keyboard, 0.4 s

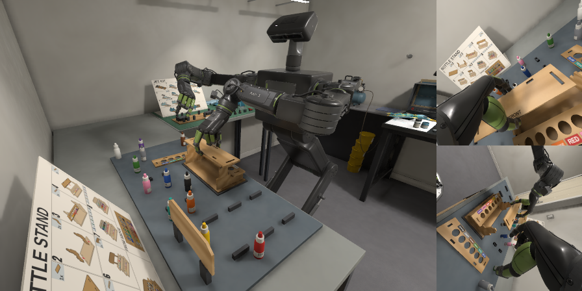R -165 261 912, -38 87 -31, 62 -2 -79, 52, tips 15 2 125, 15 92 126, 6 44 74, -10 40 66, -21 39 60. L -37 325 675, 0 100 -1, 81 0 59, 61, tips 15 -8 124, 24 -84 125, 6 -85 125, -10 -42 56, -22 -42 51. Base. Camera 1283, -1 42 91, 100 1 0

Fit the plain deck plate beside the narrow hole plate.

L> a20 f21 w40 x14
